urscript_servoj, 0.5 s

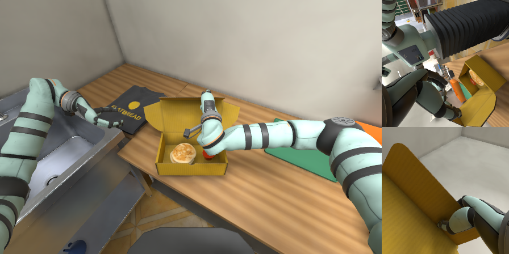R joints 70 38 -82 110 11 -107 135, 562 -50 1071, 83 0 -56, 56 0 83, 0, tips 13 34 104, 18 43 106, 4 44 104. L joints 36 45 -2 80 163 -130 -96, 476 253 1065, 44 -76 -47, 87 50 0, 58, tips 13 -4 104, 18 -75 105, 4 -74 105. Torso joints 306. Base. Head 0 45. Camera 106 1 1433, 66 0 -75, 0 -100 0
servoj([1.2297, 0.6600, -1.4319, 1.9113, 0.1851, -1.8663, 2.3558]) # right
rq_move(255) # right
set_thumb([0.013, 0.034, 0.104]) # right
set_index([0.018, 0.043, 0.106]) # right
set_middle([0.004, 0.044, 0.104]) # right
servoj([0.6320, 0.7901, -0.0281, 1.4034, 2.8472, -2.2638, -1.6704]) # left
rq_move(72) # left
set_thumb([0.013, -0.004, 0.104]) # left
set_index([0.018, -0.075, 0.105]) # left
set_middle([0.004, -0.074, 0.105]) # left
set_torso([0.306])
set_base([0.000, 0.000, 0.0000])
set_head([0.0006, 0.7851])

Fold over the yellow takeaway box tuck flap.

servoj([1.1526, 0.5267, -1.5761, 1.5730, -0.2674, -1.9330, 2.6414]) # right
set_thumb([0.016, 0.055, 0.094]) # right
set_index([0.016, 0.024, 0.097]) # right
set_middle([0.004, 0.036, 0.100]) # right
servoj([0.6351, 0.7909, -0.0292, 1.4012, 2.8486, -2.2642, -1.6695]) # left
rq_move(73) # left
set_index([0.017, -0.075, 0.105]) # left
set_base([0.000, 0.000, -0.0001])
